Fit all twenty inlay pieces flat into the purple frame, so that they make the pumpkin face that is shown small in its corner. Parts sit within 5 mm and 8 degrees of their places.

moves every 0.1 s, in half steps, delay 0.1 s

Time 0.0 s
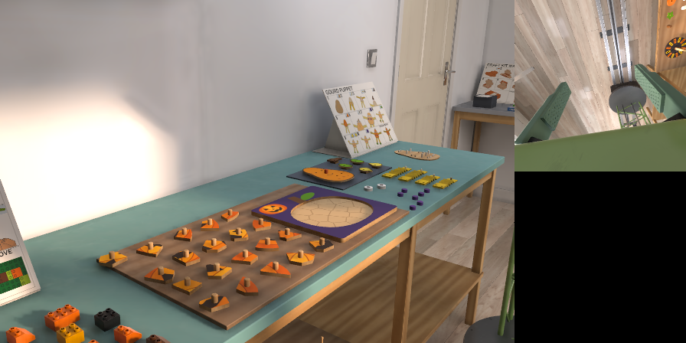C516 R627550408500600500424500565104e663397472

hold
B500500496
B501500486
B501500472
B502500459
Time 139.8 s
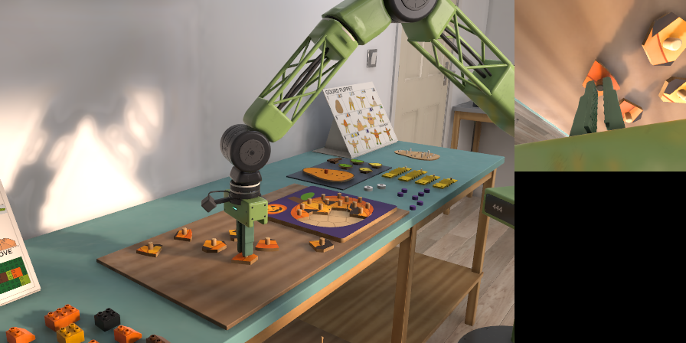C516 R492621499500600500449500586011e573480527

R500488500
R501474502
R506460507500496500500
R512456515500488500500
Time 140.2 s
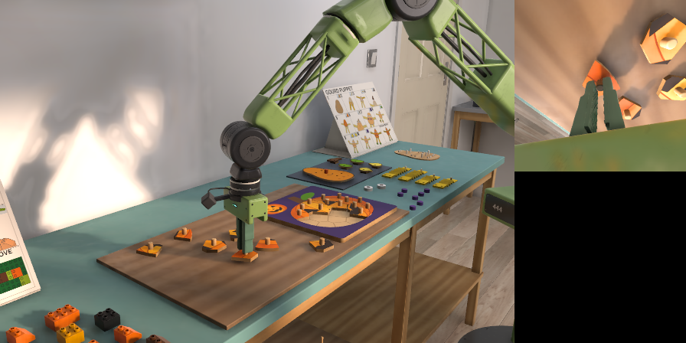C516 R492618499500600500449500586011e575478528

R530466536500472500500
R546482556500454500500
R560492573500442500500
R567498582500434500500
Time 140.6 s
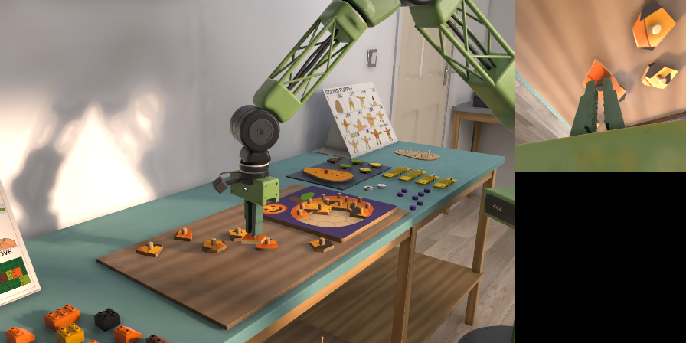C516 R500611509499600499428500569011e582467535

R570500587501432498500
R570500587501432498500
R572500587500430500500
R572498587500430500500
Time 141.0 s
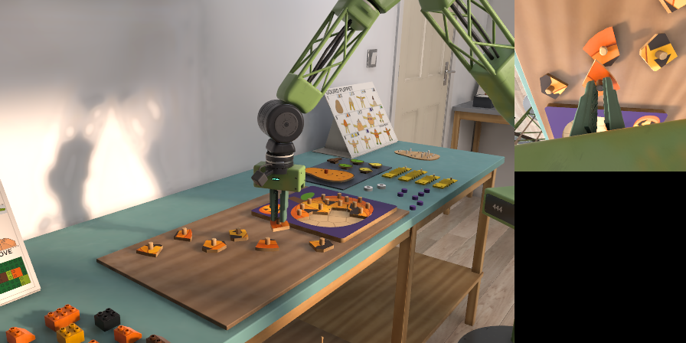C516 R516611527500600499403500524011e589458546

R569498583502432499500
R564500578501438498500
R552502563499450498500
R536508544500464500500
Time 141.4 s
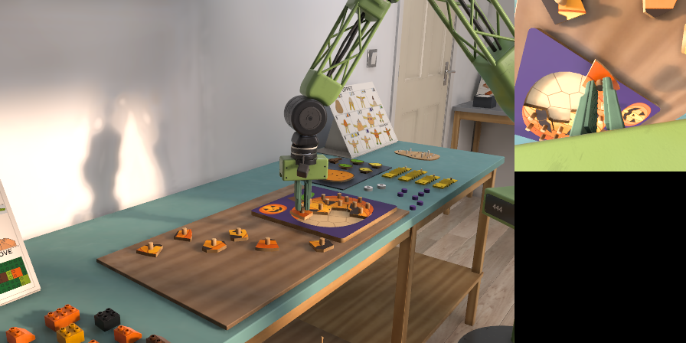C516 R529611543500600500402500480011e593452554

R518516522502482499500
R506524507
R500524500500498500500
R500518500
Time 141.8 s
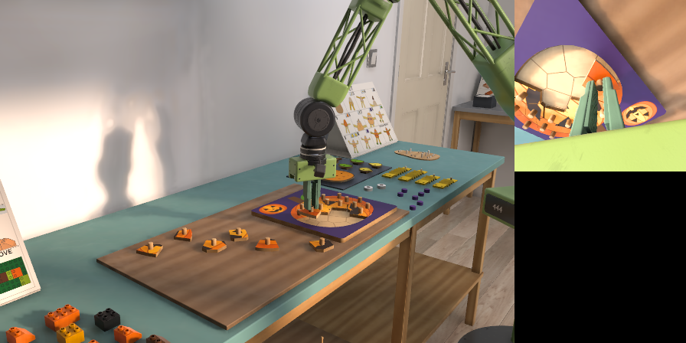C516 R534614549501600500407500464011e593452558

R500510500
hold
hold
hold
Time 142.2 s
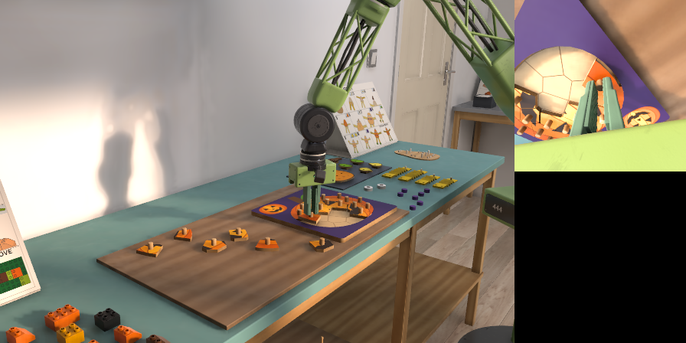C516 R534617549500600499407500464011e591454557

hold
R498502501
R498506501
R500510500
R500510500
R496508501
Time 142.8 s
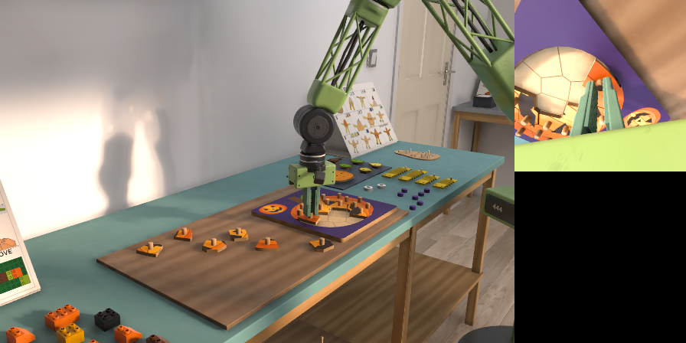C516 R534618549500600499407500464011e590455557

R494506502
R496504499
hold
hold
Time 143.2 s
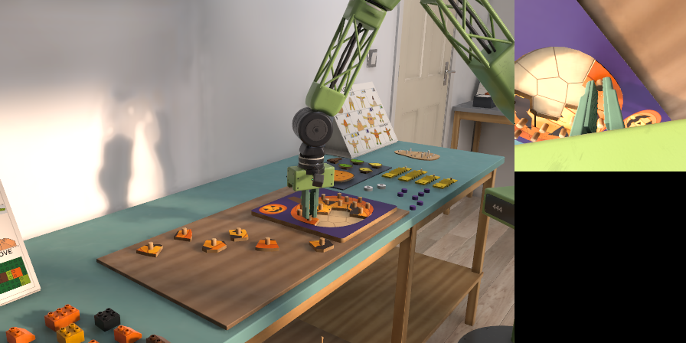C516 R533620549500600499407500464011e589456557

hold
R500500500500502500514
hold
hold
hold
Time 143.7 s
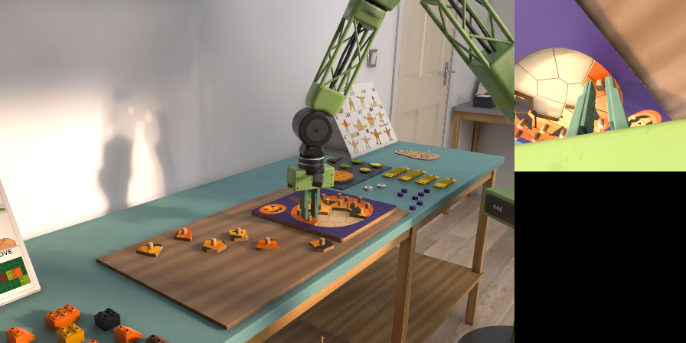C516 R533620549500600499406500465025e589456557

R500494500
R500484500500498500500
R493474498500504500500
R481472492500514500500
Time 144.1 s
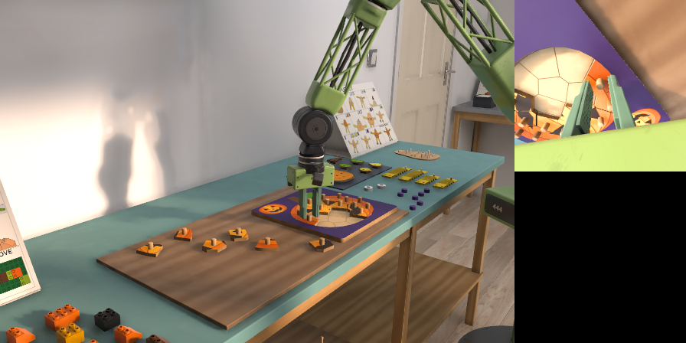C516 R533617549500600499407500464025e591454557

R458480482500530500500
R432490470500550500500
R414500465500562500500
R405500461500570500500
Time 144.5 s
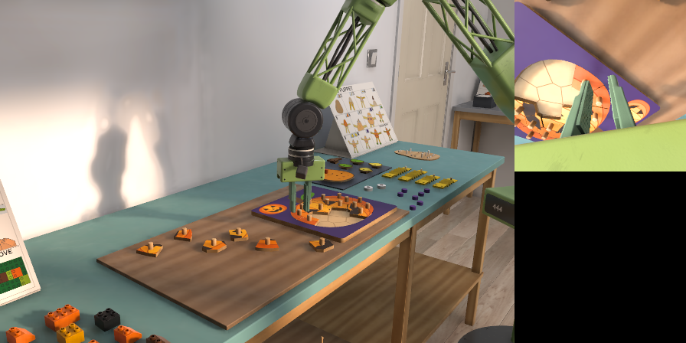C516 R524613546500600499401500486025e589455556

R401502460500572500500
R401502460500572500500
R407502460500570500500
R416502464501564502500
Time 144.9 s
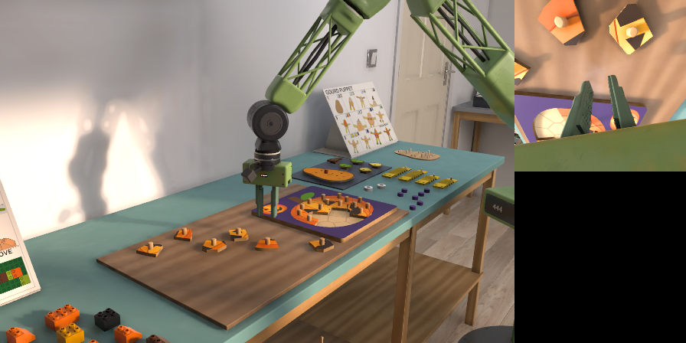C516 R502613537501600500408501539025e580466551

R435504474501548502500
R461506485501528502500
R481506492500514500500
hold
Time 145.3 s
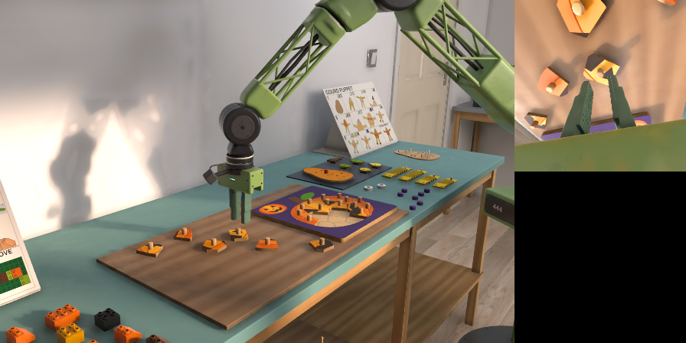C516 R488614531500600500428500570025e573474547

hold
hold
hold
R500512500
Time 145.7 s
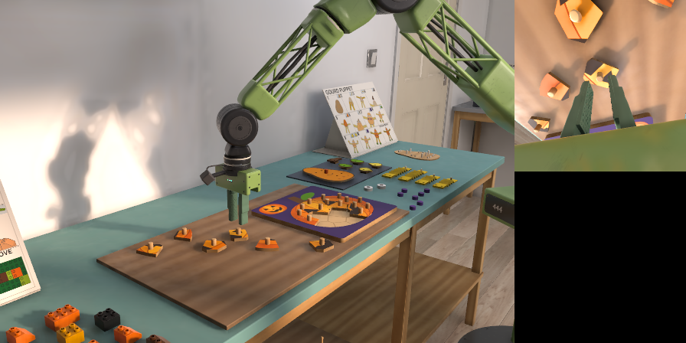C516 R488615531501600500430500571025e572475547

R500522500
R500526500
R502522501
R501518502
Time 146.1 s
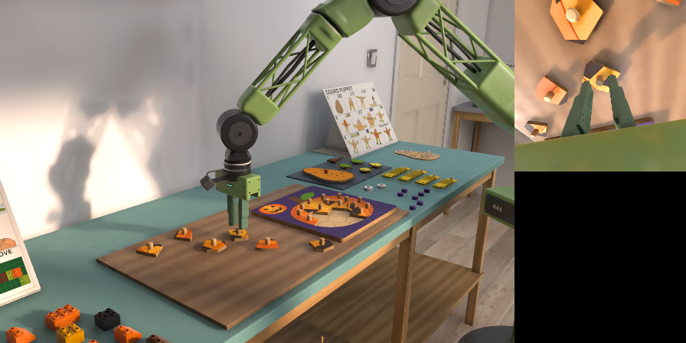C516 R488618531501600500430500571025e571477547

R500512500
hold
hold
R500498500501500502484
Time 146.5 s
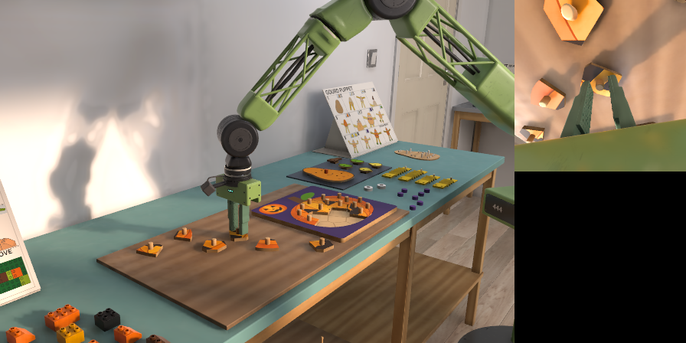C516 R488621531501600500430500571025e570478546

hold
hold
hold
hold
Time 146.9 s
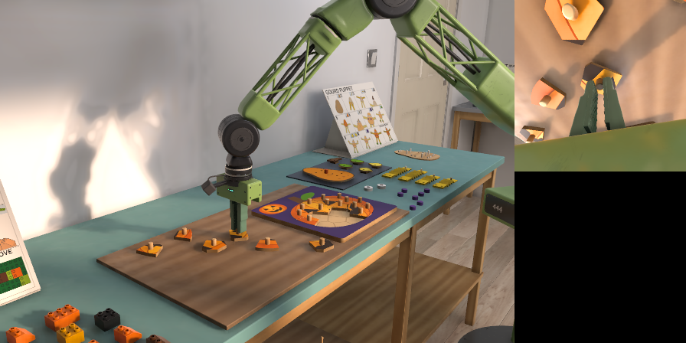C516 R488621531500600500430500571011e570478546

R498500501500500500497
hold
hold
hold
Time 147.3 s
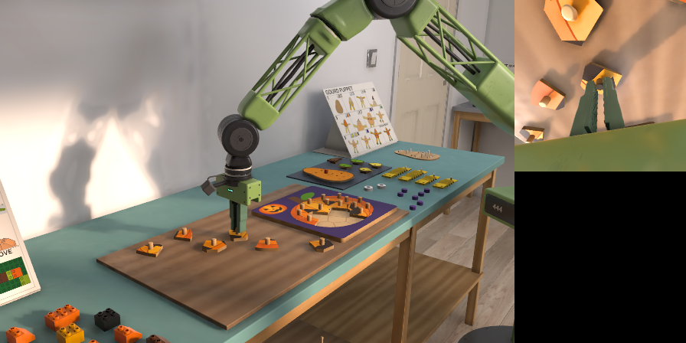C516 R488621531500600500430500571011e570478546

R500488500
R502474501
R507460504500498500500
R517456508500492500500
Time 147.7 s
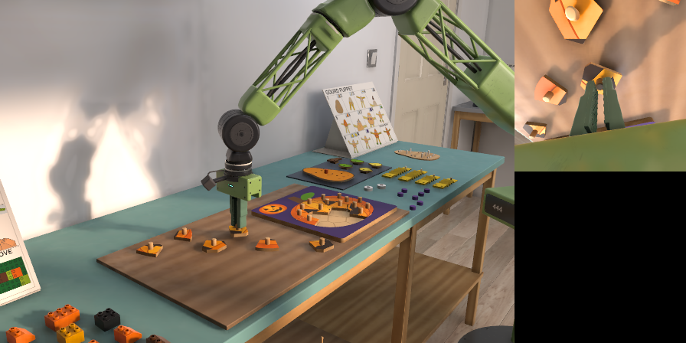C516 R488617531500600500429500571011e571476547

R536466519500482500500
R558482532500472500500
R572496539499466498500
R581498541500464500500
